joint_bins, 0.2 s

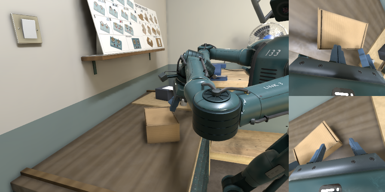R joints 100 44 -105 135 -136 82 -69, 450 -132 904, 70 1 -71, -16 -97 -17, 76. L joints 80 30 -72 118 68 -89 95, 439 25 922, 36 -26 -90, 14 -94 32, 0. Torso joints 295. Base. Camera 374 729 1165, 24 -94 -26, -97 -23 -7

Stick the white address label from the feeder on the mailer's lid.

140 134 124 129 144 137 99 83 133 122 131 91 150 125 96 35 128 128 128 128
